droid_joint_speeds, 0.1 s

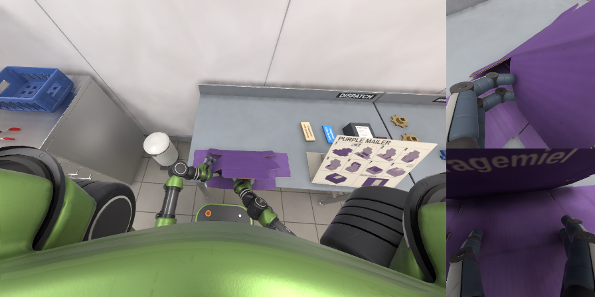R joints -47 -39 111 -50 -11 160, 356 -96 19, 87 -12 -49, -10 -99 6, 126, tips 0 -75 146, 12 74 147, -12 74 147. L joints -1 -27 116 57 -87 19, 377 56 51, 63 -51 -58, -70 -70 -15, 0, tips 0 2 127, 12 -17 132, -12 -5 125. Torso joints 644. Base. Camera 90 4 829, 44 3 -90, 7 -100 0

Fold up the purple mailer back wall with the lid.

[0.00, 0.00, 0.00, 0.00, 0.00, -0.01, 0.08, 0.000, 0.000, 0.000, 0.000, 0.000, 0.000, 0.000, 0.000, 0.000, 0.02, 0.10, 0.17, 0.02, -0.04, 0.00, 1.00, 0.000, 0.000, 0.000, 0.000, 0.000, 0.000, 0.000, 0.000, 0.000, 0.000, 0.000, 0.000, 0.00]
